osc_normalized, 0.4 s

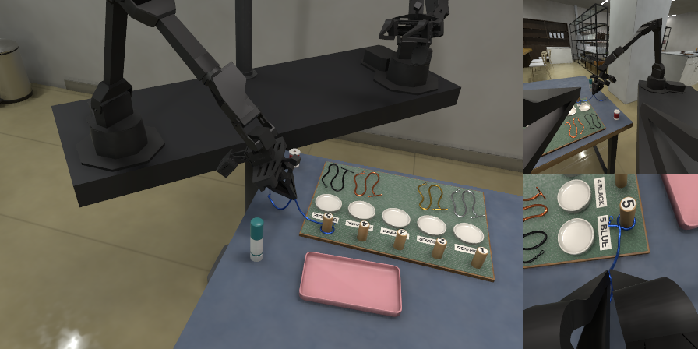R 441 -194 858, 30 38 -88, 79 -61 0, 2. L 241 202 1077, 25 -96 -9, -95 -23 -22, 66. Camera 1059 -593 1456, -71 38 -60, 45 89 2

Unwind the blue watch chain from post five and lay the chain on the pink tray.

[0.153, 0.390, 0.330, 0.039, -0.065, 0.022, 1.00, -0.001, 0.000, -0.002, 0.000, 0.000, 0.000, -1.00]
